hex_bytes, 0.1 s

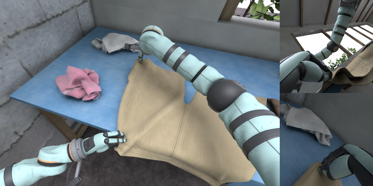R 17 394 548, -19 98 9, 14 -6 99, 0, tips 16 37 103, 18 49 106, 8 48 105. L -40 430 164, 81 49 32, -46 87 -18, 0, tips 13 -35 106, 19 -44 106, 3 -42 106. Base. Head -9 34. Camera 1245, 3 76 65, 100 -4 0

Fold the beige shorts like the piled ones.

82680E75D7FF8367EAFFF8008008008008008008008008007F07A17AF787838825FFF800800800800800800800800800800800800800800
